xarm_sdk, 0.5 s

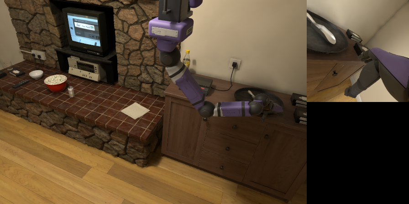R 262 -600 445, 19 -17 -97, 72 -64 26, 93, tips 15 -10 122, 22 103 119, 4 105 123, -12 105 119, -28 101 99. Base. Camera -1002 -377 1241, 75 35 -56, 44 -90 3
arm.set_servo_cartesian([262.4, -599.6, 444.9, 165.2, 0.0, 48.4])
arm.set_gripper_position(850)
arm.move_thumb(15.4, -10.2, 121.8)
arm.move_index(21.6, 103.4, 119.0)
arm.move_middle(4.1, 105.3, 122.7)
arm.move_ring(-12.4, 105.4, 119.4)
arm.move_little(-28.1, 101.3, 98.5)
base.move(0.0, 0.0, 0.0)

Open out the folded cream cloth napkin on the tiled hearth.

arm.set_servo_cartesian([262.5, -598.8, 444.4, 165.2, 0.0, 48.4])
arm.move_thumb(15.4, -10.5, 122.1)
arm.move_index(21.6, 104.1, 118.8)
arm.move_middle(4.2, 106.0, 122.8)
arm.move_little(-28.0, 101.1, 98.6)
base.move(-1.6, 50.3, 0.0)
